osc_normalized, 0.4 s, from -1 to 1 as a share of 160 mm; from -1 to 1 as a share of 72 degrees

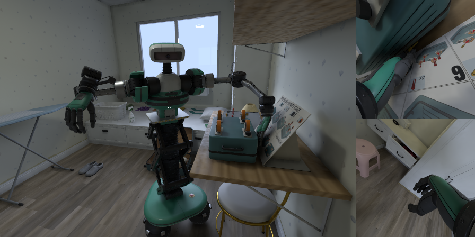R 423 -490 1116, 1 1 -100, 82 -57 0, 42, tips 15 18 125, 21 75 125, 4 76 125, -12 76 122, -28 78 109. L 557 398 916, 52 40 -75, 29 75 60, 30, tips 55 -104 74, 27 -143 97, 4 -154 102, -18 -145 97, -40 -123 85. Base. Camera 1138 -412 1336, -88 38 -30, 41 91 -4

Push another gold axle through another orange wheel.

[0.000, 0.000, 0.000, 0.000, 0.000, 0.000, 0.12, 0.000, 0.000, 0.000, 0.000, 0.000, 0.000, 0.000, 0.000, 0.000, 0.000, 0.000, 0.000, 0.000, 0.000, 0.000, -0.046, 0.038, 0.002, 0.000, 0.000, 0.000, 0.38, 0.000, 0.000, 0.000, 0.000, 0.000, 0.000, 0.000, 0.000, 0.000, 0.000, 0.000, 0.000, 0.000, 0.000, 0.000, 0.000, 0.000, 0.000]
